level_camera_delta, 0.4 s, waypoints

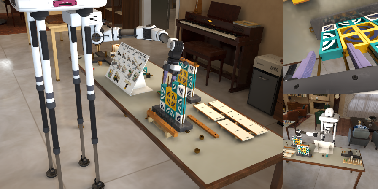R 167 682 1616, -18 98 -10, 48 0 -87, 70. Base. Camera 883, 1 43 90, 100 -2 0

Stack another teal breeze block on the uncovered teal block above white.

R501498499500500499499 B500500500
